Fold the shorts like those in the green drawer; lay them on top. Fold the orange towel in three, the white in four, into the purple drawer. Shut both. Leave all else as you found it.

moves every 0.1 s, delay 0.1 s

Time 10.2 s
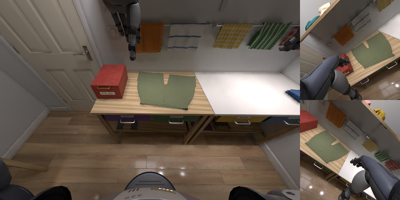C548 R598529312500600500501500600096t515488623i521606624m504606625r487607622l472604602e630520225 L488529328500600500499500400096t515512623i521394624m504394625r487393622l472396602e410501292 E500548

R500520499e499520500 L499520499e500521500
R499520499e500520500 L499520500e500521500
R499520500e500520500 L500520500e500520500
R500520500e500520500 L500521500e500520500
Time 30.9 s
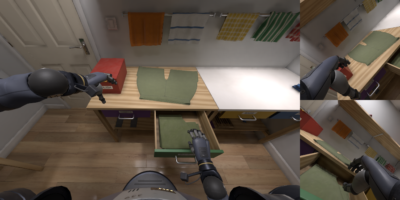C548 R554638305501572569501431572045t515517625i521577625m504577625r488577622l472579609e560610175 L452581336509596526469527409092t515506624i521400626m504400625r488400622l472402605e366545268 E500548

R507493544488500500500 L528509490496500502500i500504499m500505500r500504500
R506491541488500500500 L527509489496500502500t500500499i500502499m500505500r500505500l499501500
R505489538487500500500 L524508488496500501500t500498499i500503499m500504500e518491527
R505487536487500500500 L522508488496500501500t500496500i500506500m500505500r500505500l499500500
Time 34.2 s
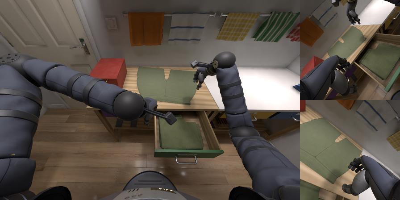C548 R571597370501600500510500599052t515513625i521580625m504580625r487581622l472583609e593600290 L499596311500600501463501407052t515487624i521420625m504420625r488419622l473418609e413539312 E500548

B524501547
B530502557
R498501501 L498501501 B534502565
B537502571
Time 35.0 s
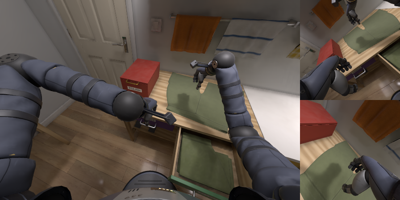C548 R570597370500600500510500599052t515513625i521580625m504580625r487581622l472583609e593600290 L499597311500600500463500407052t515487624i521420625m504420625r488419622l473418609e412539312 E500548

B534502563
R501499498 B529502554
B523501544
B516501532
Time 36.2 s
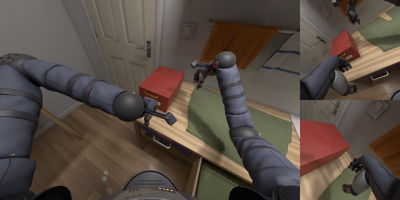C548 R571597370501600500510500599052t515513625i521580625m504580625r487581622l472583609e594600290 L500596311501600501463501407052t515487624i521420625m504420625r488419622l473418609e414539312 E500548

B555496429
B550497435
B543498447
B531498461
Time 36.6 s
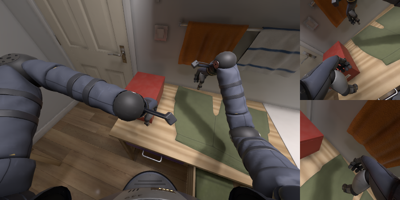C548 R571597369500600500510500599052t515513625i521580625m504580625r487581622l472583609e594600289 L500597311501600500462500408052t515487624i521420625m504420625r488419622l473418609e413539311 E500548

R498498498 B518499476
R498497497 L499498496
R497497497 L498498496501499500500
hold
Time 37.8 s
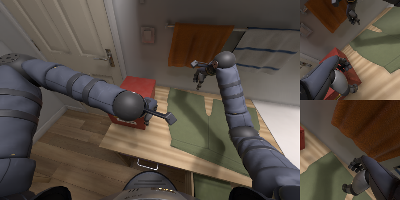C548 R571597370501600500510500599052t515513625i521580625m504580625r487581622l472583609e593600290 L499596311500600500462500407052t515487624i521420625m504420625r488419622l473418609e413539312 E500548

R500500500 E483505
E455513
E426521
E411525
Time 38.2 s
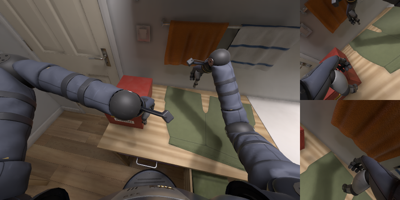C549 R562597374501600500504500600052t515513625i521580625m504580625r487581622l472583609e589600296 L494596311500600500468500405052t515487624i521420625m504420625r488419622l473418609e408539307 E497549

E418523
E445515
hold
hold
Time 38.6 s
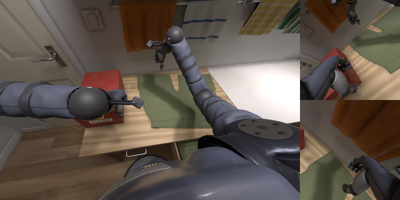C555 R511595389501600500471500596052t515513625i521580625m504580625r487581622l472583609e562598324 L468594306500600500502500400052t515487624i521420625m504420625r488419622l473418609e387537273 E477554

hold
hold
hold
hold
R488511505500501500500 L511511502
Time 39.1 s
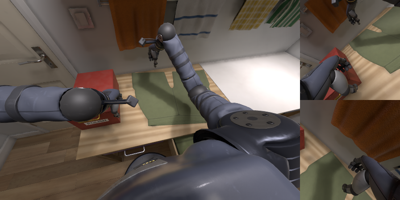C555 R505595389501600500467500594052t515513625i521580625m504580625r487581622l472583609e559598326 L465594305500600500505500400052t515487624i521420625m504420625r488419622l473418609e386537269 E475555

R476523510 L523521505
R470529514500501500500 L528527508
R470528514500502500500 L528527508
R470527512 L528526506
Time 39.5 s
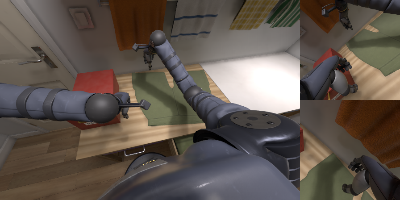C555 R495604393501600499469501595052t515513625i521580625m504580625r487581622l472583609e553599326 L474603307500600500505500400052t515487624i521420625m504420625r488419622l473418609e393541277 E475555

R471527511501502501500 L528525505500501500500e528516520
R472527512501502501500e489503498 L527525506e529515518
R472528513501502500500e478500498 L526526507e528516515
R474526513500502500500 L525526506
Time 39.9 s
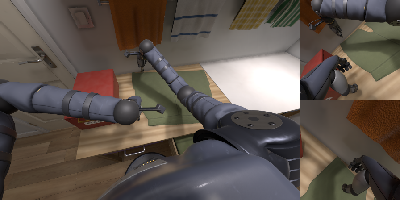C555 R483615399500600500471500596052t515513625i521580625m504580625r487581622l472583609e545600326 L486613310500600500505500400052t515487624i521420625m504420625r488419622l473418609e406548286 E475555

R475526511 L522525505
R480524511501501500500 L518525503
R483523511501502501500 L515525503e514526503
R487522511 L512525503e509533499
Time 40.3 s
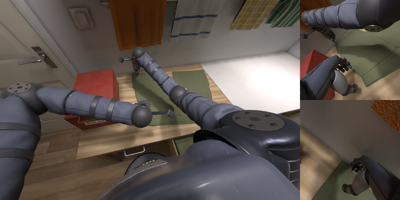C555 R474626404501600500473501596052t515513625i521580625m504580625r487581622l472583609e535599325 L494624312500600500505500400052t515487624i521420625m504420625r488419622l473418609e416557290 E475555

R489522509500502500500 L510525502e507536496
R490521509 L509524502e507533495
R491519509501501500500 L508523502e506530494
R495512505501501500500 L505514501e503520495
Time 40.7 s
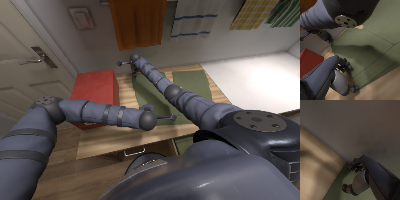C555 R469635408500600499475501597052t515513625i521580625m504580625r487581622l472583609e529597325 L499634313500600500504500400052t515487624i521420625m504420625r488419622l473418609e420571289 E475555

L502505500
R500499500
hold
hold
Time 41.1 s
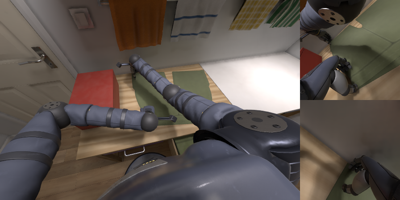C555 R468638410500600500476500597052t515513625i521580625m504580625r487581622l472583609e526596325 L500638314500600500505500400052t515487624i521420625m504420625r488419622l473418609e421576288 E475555

R499502500 L500502501e499505498
R499504500 L500504502e500510496
R499506500 L501506502e500511496
R499506500 L501506502e500513495
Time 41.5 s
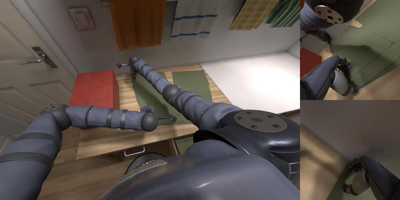C555 R467639410500600500476500597052t515513625i521580625m504580625r487581622l472583609e526596325 L500639314500600500505500400052t515487624i521420625m504420625r488419622l473418609e421578287 E475555

R499506499 L501506503e500513495
R499505499 L500506503e500511495
Le500507497
R500503500
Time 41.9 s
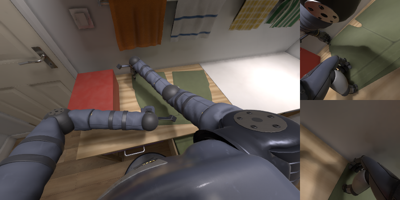C555 R467641410500600500476500597052t514513625i521580625m504580625r487581622l472583609e526597325 L501641315500600500505500400052t514488624i521421625m504421625r488419622l473418609e421583286 E475555

Rt501500500 Lt501499500
Li500498500
Rt501501500r500497500l500497500 Lt501496500i500501500m500501500r500503500l500502500
Rt501508499i500496500m500498500r500494500l500494500 Lt501492500i500503500r500507500l500506500
Rt501515498i500493499m500496499 Lt501485499i500507500m500503500l500506500
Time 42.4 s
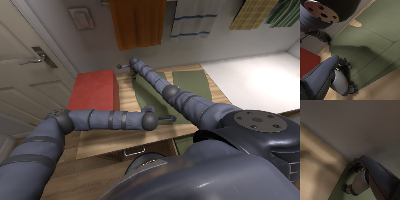C555 R467641410500600500476500597052t514513624i521580625m504580625r487579622l472581609e526596325 L501641316500600500505500400051t515487624i521421625m504421625r488420622l473419609e421584285 E475555

Rt502520497i500490499m500494499 Lt502481497i500510499m500505499r500505500l500505500
Rt502520496i500489499m500493499r500497500l500497500 Lt502481496i500511498m500507499r500504500l500504500
Ri500491499m500494500r500495500l500495500 Lt501487497i500510498m500507499r500505500l500505500
Rt500505499i500495499m500495500r500494500l500494500 Lt500497500i500507499m500505500r500506500l500506500
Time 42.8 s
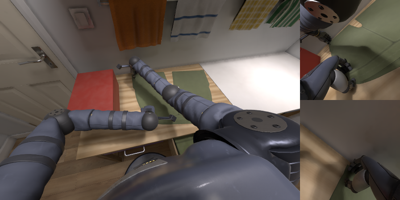C555 R467641410500600500476500597023t516533621i521569624m504573624r487574622l472576609e526596325 L501641316500600500505500400025t516468622i521429624m504427624r488427622l472425609e421583285 E475555

Rt499498501i500498500r500494500l500493500 Lt499503502i500503501r500505500l500505500
Rt499495503i500500501l500496500 Lt499505502m500501501
Rt499492503i500503501m500501501r500501500l500501500 Lt499507502i500499501m500499501r500499500l500499500
Rt499489502i500505501m500502501r500504500l500505500 Lt499509502i500496501m500498501r500495500l500495500
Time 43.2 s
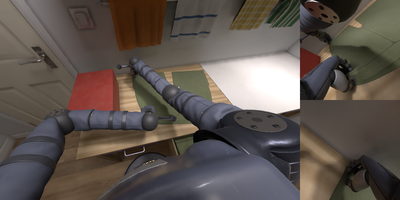C555 R467641410500600500476500597019t516534622i521566624m504570624r487568622l472569609e526597325 L501641316500600501505501400022t516468623i521432625m504430624r488433622l472431609e421584285 E475555

Rt499489502i500506501m500503501r500505500l500506500 Lt499510501i500496500r500494500l500494500
Rt499488501i500506501m500503501 Lt500509501i500495500m500498500
Rt500490501r500502500 Lt500508501m500498501
Rt500490501i500505501m500503501 Lt500507501
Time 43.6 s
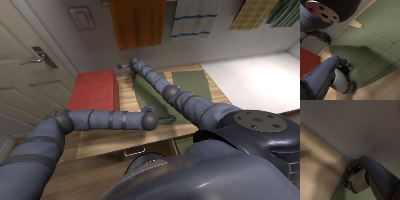C555 R467641410500600500476500597031t515525624i521570625m504571625r487572622l473575609e526597325 L501641316500600501505501400033t515476624i521429625m504428625r488427622l472425609e421583285 E475555

Rt500492501 Li500498501
Rt500501500i501500500m500501500r500494500l500494500 Lt500498500i501500500m499500500r500506500l500505500
Rt501510499i500496499m500498500 Lt501489498i500505499m500503499
Rt501518496i500492498m500496499 Lt502481496i500509498m500505499l500505500
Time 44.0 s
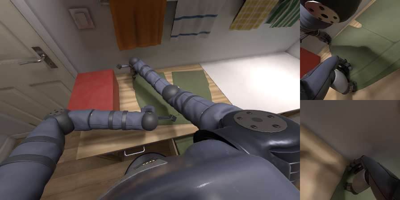C555 R467641410500600500476500597035t515521624i521571625m504572625r487570622l473572609e526597325 L501641316500600500505500400036t515479624i521428625m504428625r488429622l472427609e421583285 E475555

Rt502520495i499491498m500495499 Lt502480495i500509498
Rt502523492i500488497m500493498r500498500l500498500 Lt502477492i500512497m500507498r500502500l500502500
Rt501515495r500497500l500497500 Li500511497m500507498r500503500l500503500
Rt501515494i500490497m500494499r500496500l500496500 Lt501485494i499511497m500508498r500503500l500504500
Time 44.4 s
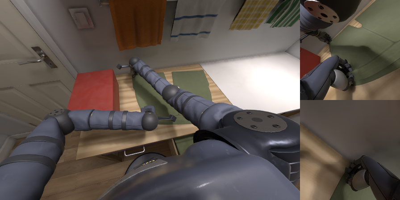C555 R467642410500600500476500597004t517543619i521560623m504565623r487566622l473569609e526597325 L501641316500600500505500400006t517456618i521437623m504433624r488433622l472431609e421584285 E475555

Rt501509497i499493499r500496500l500496500 Lt501491497m500506499r500503500
Rt501514494i499489497m500494499r500496500l500496500 Lt502486494i499513497m500507499r500503500l500503500
Rr500497500l500496500 Li500514496m500507498r500503500l500503500
Rt502517492i500486495m500495499r500497500l500496500 Lt502484492i500516495m500508498r500503500l500503500
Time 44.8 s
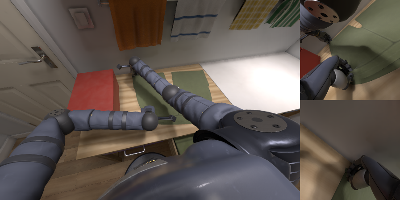C555 R467642410500600500476500597000t517545619i520560623m504560622r487562622l473564609e526597325 L501641316500600501505501400003t517454619i521437624m504436624r488437622l472435609e421584285 E475555

Rm500495499r500497500 Lt502483491i499517494m501509497r500503500l500503500
Rt502519491i500484495m500494499r500497500l500498500 Lt502482491r500503500
Rt502520490i499484494r500497500l500498500 Li499517494m501509497l501502500
Ri499483494m501493498l500498500 Li500518494r500502500
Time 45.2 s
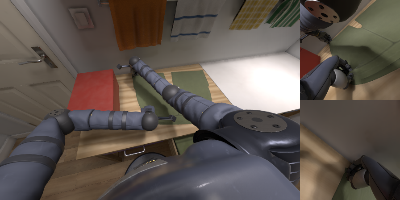C555 R467641410500600500476500597000t517546620i521559624m504558623r487558622l473560609e526597325 L501641316500600501505501400000t517453619i520437624m504438624r488441622l472438609e421584285 E475555

Rt502521489i499482493m501493498r500497500l500497500 Lt502482490l500502500
Lt502481490m500509497
Rt502522488m500493497l500498500 Li499519494r500501500
Rt502523488i498481493m500493497r500498500l500498500 Lm500510497l500501500
Lt502480489i499519493m500510496r500502500l500502500
Rm500492497 Lt502479489i499520493m500511496
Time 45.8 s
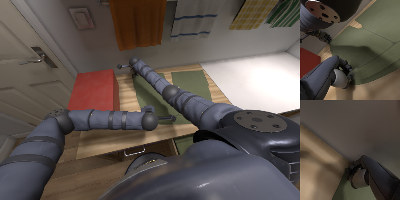C555 R467641410500600500476500597000t517546621i523558625m504556624r487554622l473556609e526597325 L501641316500600501505501400000t517453620i521438625m504439625r488443622l472441609e421583285 E475555

Rt502525487i497481492r500498500l500498500 Lr500502500
Rm500492497
Ri497481492 Lt502478488i498520492r500502500l500501500
Rt503526486m501491497l500499500 Lt502477488m501510496l500502500
R501499500501500500500i497480491m501491496r500499500l500499500 L501501498i497521492
R502493499502500501500i497484493r500498500 L501497497m501511496e500504498
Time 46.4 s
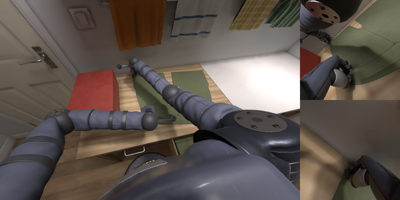C555 R467641410500600500476500597000t516547621i523553624m504556625r487552622l473554609e526597325 L501641316500600501505501400000t518453620i522438626m504440625r488445622l472443609e421583285 E475555

R502488498504500501500t505524486m500490495l500498500 L501493497t502477487r500502500e500506497
R502484497505500501500 L501490496i501522491m501512495e500506497
R501483497505500501500 L500488496l501501500e500503498
R501483497505500502500 L499488496
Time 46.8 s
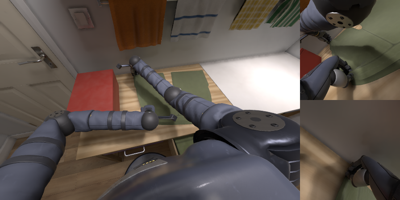C555 R468637408499600505476495597000t513549620i523550623m503556625r487550622l473552609e529599324 L501638315500600500505500400000t516453621i520438626m504440626r488447622l472444609e421585284 E475555

R499482497505500502500m502490496 L498488496t501476487
R499482496505500501500 L497489495
R497482495506500501500 L495489494
R496482494506500501500i496487494 L494489493t502476486m500513494r500501500l500501500
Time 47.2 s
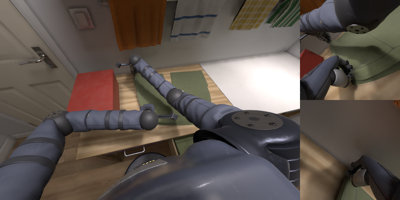C555 R467630407497599512476488596000t514549620i523550623m504556625r487550622l473552609e532602323 L500633313500600500505500400000t518453621i525440626m504440626r488447622l473445609e420585284 E475555

R495481494506500502500e506501500 L493489493i495521491e493492501
R495481494506500502500i498486493e509498504 L493489493e493488503
R496482493505500501500r500499500e509497505 L493489494e493488502
R496482493505500501500t509522488 L492489494t502475486
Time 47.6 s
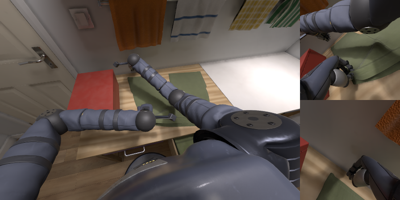C555 R466623405495598521477479595000t510550619i517552624m504555625r487550622l473552609e535602323 L497629311500600500504500400000t518453621i525440626m503443625r488448622l473446609e417581284 E475555

R494482493505500501500i503485493m501490495 L491490494
R493484493505500501500r500501500l500501500 L491490494
R492485493505500501500 L491491494i494522491r500501500
R492486493504500501500m500489494 L491492493
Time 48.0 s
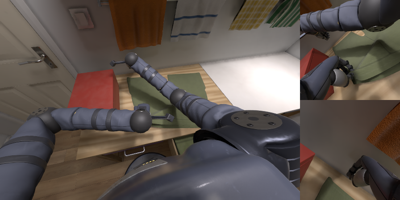C555 R463615402493596528477471593000t509551619i517551624m504556626r487549622l473552609e536602323 L494624308500600500505500400000t518452621i525440626m503443625r488448622l473446609e413579284 E475555

R491487493504500501500t509516492i503489495m500491495 L491492493
R490487493504500501500t507507496i503494498m500494497e498497502 L490492494m502511495
R490488492503500501500t505499500i503499500m500497498e501493506 L489493494
R490488493503500501500t503491503i501504502m500499500e501492506 L490494494
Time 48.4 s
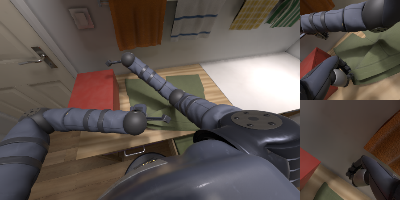C555 R459610400492594534478465591000t511551620i521550624m504556626r487550622l473553609e534602323 L490621306500600500505500400000t517452621i516439626m503443625r488449622l473446609e409577283 E475555

R490489493503500501500 L490494494l500501500
R490488493503500501500t502493502 L490493493
R489488492503500501500m500499499 L489493493
R489488493503500501500t502511496i499493498m500496498 L489494494
